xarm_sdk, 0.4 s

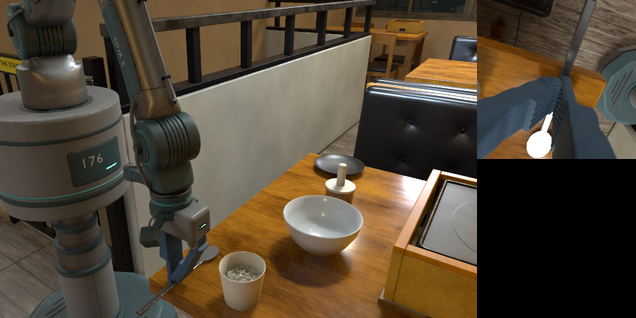R 572 -153 16, 0 1 -100, -100 -1 0, 0. Camera 948 -516 467, -52 75 -41, 82 57 0
arm.set_servo_cartesian([572.1, -152.9, 15.8, 179.8, 0.4, -89.6])
arm.set_gripper_position(0)

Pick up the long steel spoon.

arm.set_servo_cartesian([570.7, -157.8, 14.4, 179.6, 0.1, -89.6])
